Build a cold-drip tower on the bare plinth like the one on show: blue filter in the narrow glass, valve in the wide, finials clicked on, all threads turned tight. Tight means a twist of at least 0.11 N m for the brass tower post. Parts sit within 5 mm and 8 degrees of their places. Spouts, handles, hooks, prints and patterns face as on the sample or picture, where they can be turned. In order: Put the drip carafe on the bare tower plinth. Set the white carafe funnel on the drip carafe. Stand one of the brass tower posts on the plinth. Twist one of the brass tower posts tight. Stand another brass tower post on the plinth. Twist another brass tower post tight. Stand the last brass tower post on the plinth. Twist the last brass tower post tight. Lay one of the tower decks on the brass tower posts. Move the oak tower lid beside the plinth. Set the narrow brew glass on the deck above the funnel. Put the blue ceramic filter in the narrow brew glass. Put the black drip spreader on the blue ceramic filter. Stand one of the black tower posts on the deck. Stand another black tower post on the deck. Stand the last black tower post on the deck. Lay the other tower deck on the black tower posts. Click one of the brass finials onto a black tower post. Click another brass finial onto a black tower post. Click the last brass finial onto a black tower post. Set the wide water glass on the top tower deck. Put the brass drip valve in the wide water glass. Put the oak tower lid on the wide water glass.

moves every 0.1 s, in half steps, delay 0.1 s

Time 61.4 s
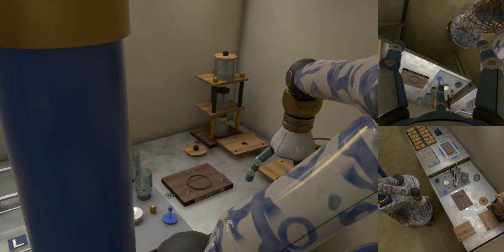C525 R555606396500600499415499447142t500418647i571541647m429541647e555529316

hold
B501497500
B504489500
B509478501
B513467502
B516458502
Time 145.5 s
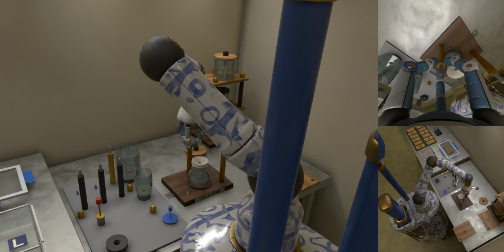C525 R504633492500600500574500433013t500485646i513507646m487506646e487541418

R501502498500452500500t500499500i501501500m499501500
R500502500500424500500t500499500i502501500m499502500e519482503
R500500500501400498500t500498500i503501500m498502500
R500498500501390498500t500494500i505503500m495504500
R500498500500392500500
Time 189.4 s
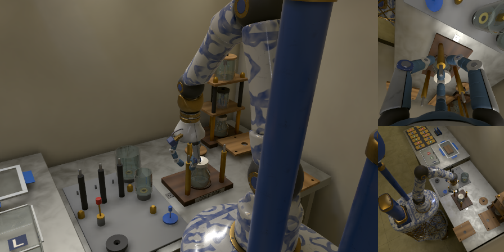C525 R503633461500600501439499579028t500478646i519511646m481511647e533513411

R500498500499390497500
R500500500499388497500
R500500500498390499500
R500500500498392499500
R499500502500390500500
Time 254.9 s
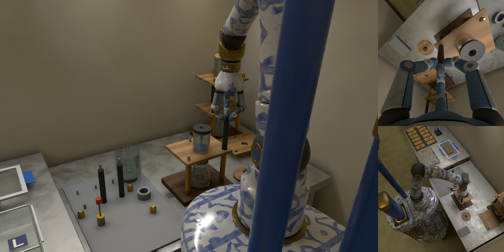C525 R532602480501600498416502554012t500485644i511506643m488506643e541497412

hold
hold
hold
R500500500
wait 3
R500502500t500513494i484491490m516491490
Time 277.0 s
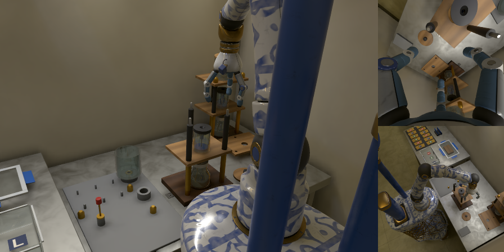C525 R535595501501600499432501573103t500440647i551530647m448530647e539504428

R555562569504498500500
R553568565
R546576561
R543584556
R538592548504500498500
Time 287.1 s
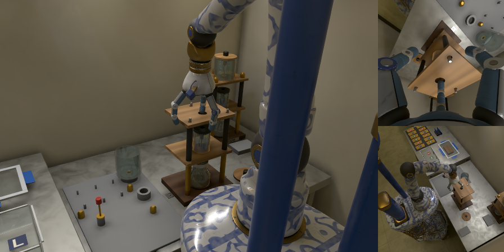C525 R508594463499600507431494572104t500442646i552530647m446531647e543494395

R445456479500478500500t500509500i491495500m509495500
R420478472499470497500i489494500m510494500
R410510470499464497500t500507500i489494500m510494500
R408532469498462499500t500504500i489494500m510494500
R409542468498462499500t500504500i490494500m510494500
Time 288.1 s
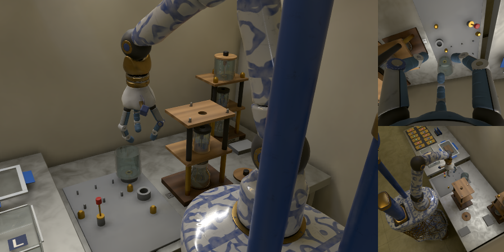C525 R464607448500600504401499516046t500466646i525514647m474515647e523500410

R422564474500462500500t500505500m505497500
R423566472498462499500t500505500i497498500
R424568475497462501500t500504499i494497498m507496498
R429572478497462501500t500501500i499499500m501499500
R431574477498462499500t500501500
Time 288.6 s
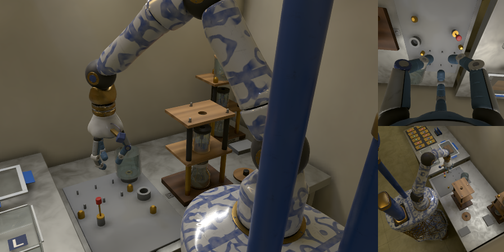C525 R443625441500600502402500480031t500475646i520512646m481511646e504512420

R431576477498462499500
R435580479497462501500
R444582483497464501500m499501500
R457578486500470500500
R472564492500480500500
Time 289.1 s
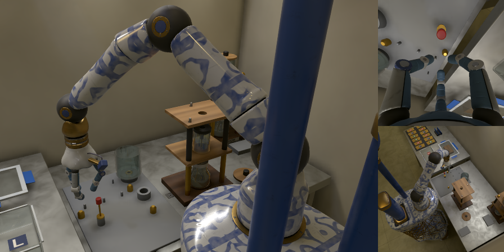C525 R427647436502600499414501449034t500475646i521512647m479512647e487531426

R488548497
R497526501
R500508500
hold
hold
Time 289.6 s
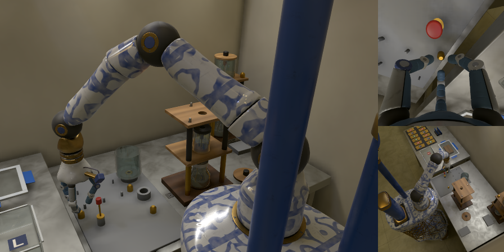C525 R425654435501600499416501446034t500475646i521512647m478513647e484536426

R500512500
R500526500
R499534502
R500534500499500502500t500502500i497499500m503498500
R501526498t500504500i496498500m505497500
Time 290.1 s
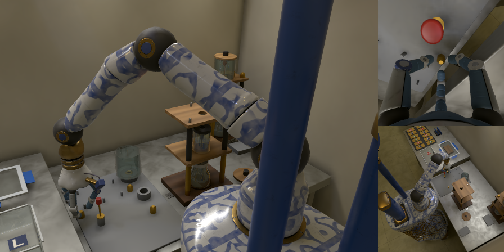C525 R425660435501600499416500446033t500475646i521512647m479512647e482540427

R503520499t500504500i496498500
Rt500501500i499499499m502499499
R500502500t500506498i491495496m509495496
Rt500502500i498499500m502499500
Rt500504501i498499501m503498501
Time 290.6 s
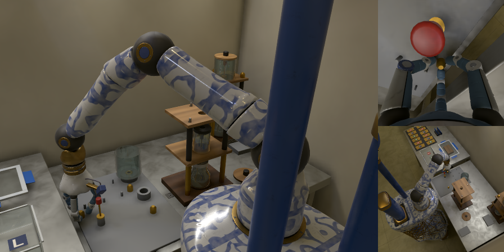C525 R425663435501600499416500446018t500482645i514508645m486508645e481541428

Rt500502501i504502502m497502502
Rt500504501
Rt500504498i495497498m505497497
Rt500512494i482490491m518490490
Rt500519488i473484482m527484482
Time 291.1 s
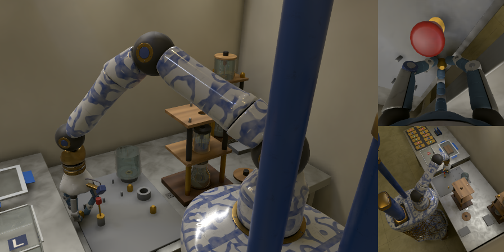C525 R425663435501600499416500446015t500486646i515508646m486508646e481541428

Rt500521487i472485480m528484480
Rt500520488i473486481m527485481
Rt500519489
R502496501
R502482501
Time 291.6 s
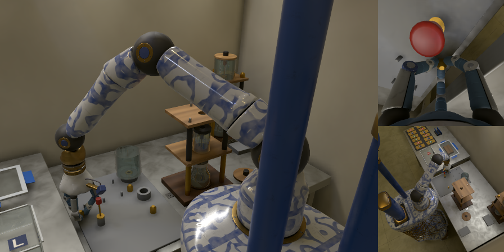C525 R425663435501600499416500446013t500487645i514507645m487507645e482541428

R502462501
R508434503
R515414507500502500500
R526404512500506500500
R537404517500508500500
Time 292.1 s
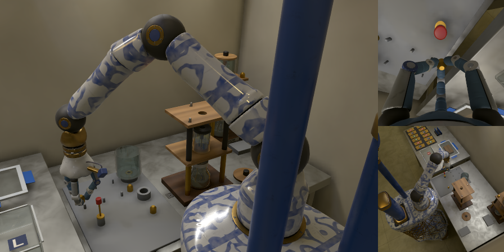C525 R428644436500600499415500447013t500487645i514507645m487507645e490528426

R547404519501510498500
R554408523499510497500
R562416526498510499500
R569422530498510499500i472487481m526484481
R573426530500510500500
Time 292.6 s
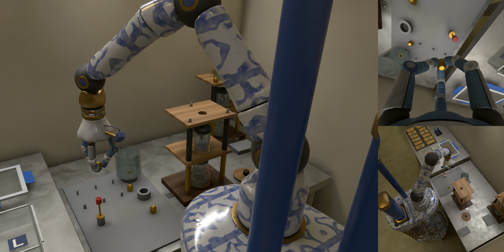C525 R444620443500600499410499456013t500487645i514507645m487507645e508511422

R575430532501510498500
R578434534499510497500
R582438536498510499500
R586442536498510499500
R586444536499510497500
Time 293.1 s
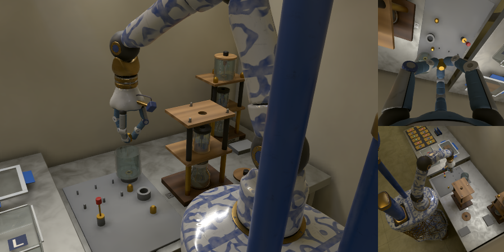C525 R465603452499600499407499464013t500487645i514507645m487507645e526500414

R588448537499510497500
R591452540499510497500
R591456540500510500500
R591458540500510500500
R594462539499510497500
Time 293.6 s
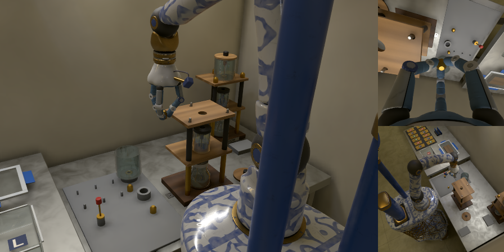C525 R489590462499600499404498473013t500487645i514507645m487507645e538496404

R594466542499510497500
R596470543499510497500
R597476541501510498500
R599484542501510498500
R597492541498510499500
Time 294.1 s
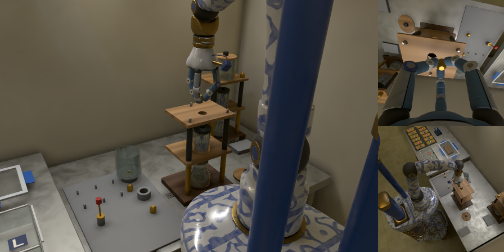C525 R515582473499600499402499482013t500487645i513507645m487507645e543495400

R588508540498508499500
R575524534501506498500
R548534521
R522534510
R505520503
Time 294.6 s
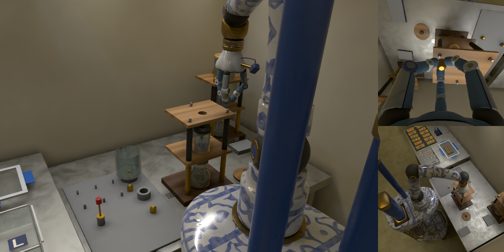C525 R532589480499600499401499487013t500487645i513507645m487507645e544496406

hold
R498500499
R500500500
Rt500521487i470485477m530483476
R500504500498500499500t500523486i468484475m532482474
R500510500497500498500i467483474m533481473
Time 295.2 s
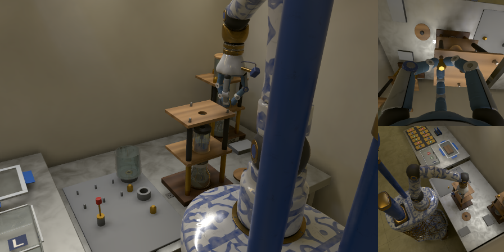C525 R532590480499600499401499487012t500487645i513507645m487507645e544496406

R502512501497500498500
R502510501
R500510500t500524485i468484474
R500510500
R500510500
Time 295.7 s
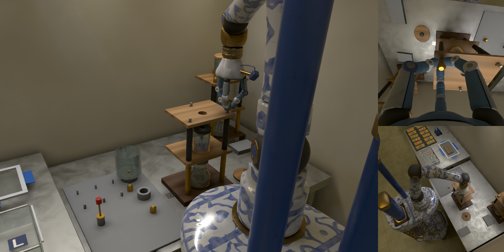C525 R532593480500600497401500487012t500487645i513506645m487506645e544496409

R500510500
R500510500
R500508500
R500510500
R500512500
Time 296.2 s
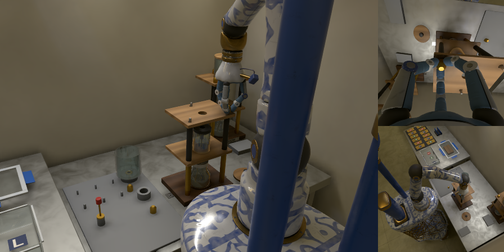C525 R532595480500600497401500487012t500487645i513506645m487506645e544496410

R500516500
R500522500
R500524500497500501500t500524484i469483475m533482473
R500528500
R500500504500500500500
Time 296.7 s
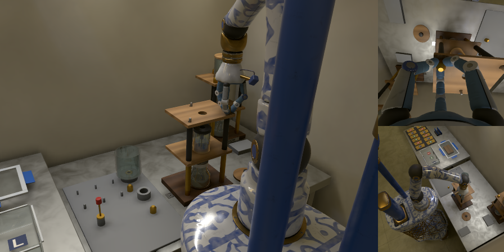C525 R532596480500600498401500487011t500487644i512506644m487506644e544496410

R499500502498500499500
hold
hold
hold
hold
R500500500500500500500
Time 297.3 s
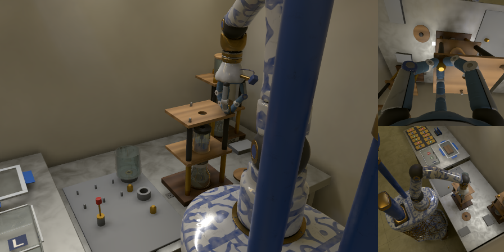C525 R532596481500600497401500487012t500487644i513506644m487506645e544497410

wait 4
Rt500513493i482491489m519490489
R501502498t500500499i499500500m501500500
R501502498498500499500t500499500i501500500m499500500
R501500498t500499500i501500500m499501500
R500482500t500499500i501501500m499501500
R496460500500502500500t500498500i501501500m498501500
R473444494500512500500t500494500i504504500m495503500
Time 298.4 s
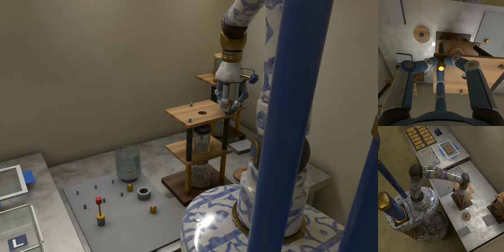C525 R532593480501600497401500487018t500484645i516507645m484508646e544496408

R444440490500522500500t500495501m496503501
R420454487500530500500t500494501i505504501m495504501
R407476485500536500500t500496501
R400494486500538500500t500497501
R398508484499538502500i501501501
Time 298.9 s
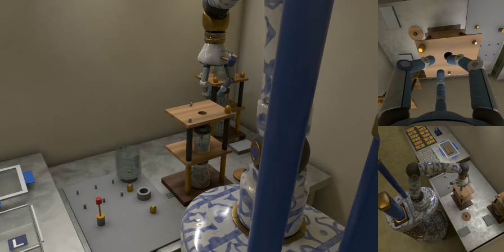C525 R513581477501600497401501513031t500476646i520511646m479512646e540496406

R399518483501538503500
R401528484501540503500
R405538484500540500500
R410548485500538500500
R414558485501538503500
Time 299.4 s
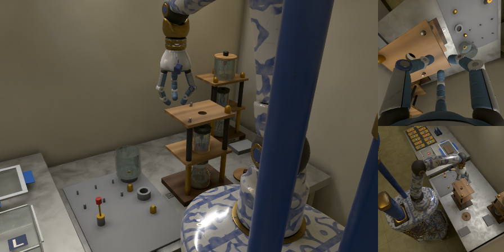C525 R487589473501600497412502547033t500475646i521512647m478512646e531499414

R422564488502538504500
R428574490502540501500
R434580491502540501500
R443584492502538501500
R452590493502538501500
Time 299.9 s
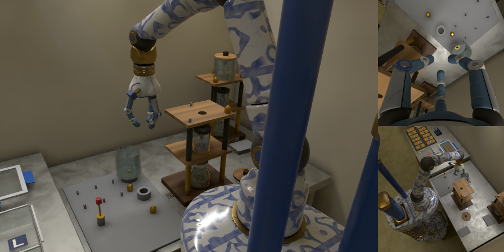C525 R466608470501600498435502576033t500475646i521512647m478512646e518507424

R461596494502538501500
R469598497502538501500
R476600497502538501500
R482600498502534501500
R488596500502522501500
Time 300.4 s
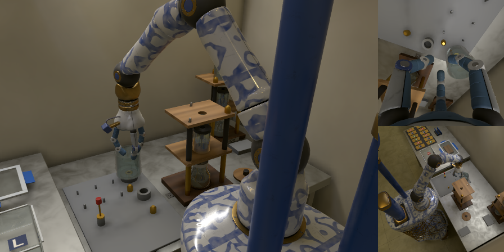C525 R457635468501600498465502594033t500475646i521512647m478512646e503520431

R493588500
R497568501
R502544501
R502522501
hold
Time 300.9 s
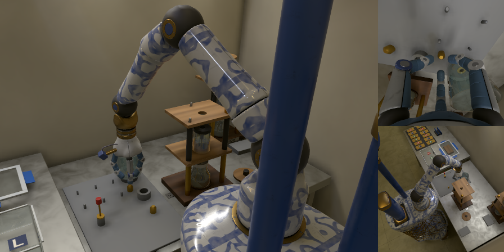C525 R456653468501600499471501596033t500475646i521512647m478512646e496529435

hold
hold
R500512500
R500524500
R500530500
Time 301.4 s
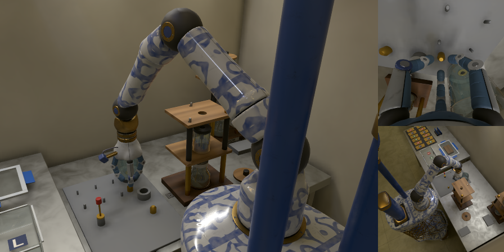C525 R456656468501600499471501596033t500475646i521512647m478512646e496530436

R501530498t500502500i497498500m502499500
R500526500t500505500i496498500m504498500
R500520500i496498500
Rt500501500i498499499m501500500
R500502500t500506498i490495496m508496497
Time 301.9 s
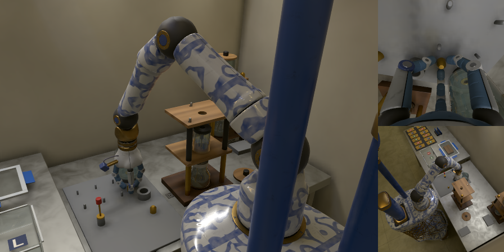C525 R456662468501600499471501596025t500480646i518510647m482510646e494534437

Rt500501500i499500500m501499500
Rt500504501i497498501m503498501
Rt500503501i503502501m497502501
Rt500504500
Rt500505498i493496497m507496497
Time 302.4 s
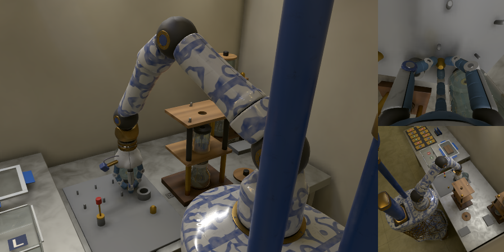C525 R456662468501600499471501596020t500484647i515509646m483510646e494534437

Rt500513493i481489490m519489490
Rt500520488i473484482m528484482
Rt500520487i473485481m528485481
Rm527486482
R500492500t500519488
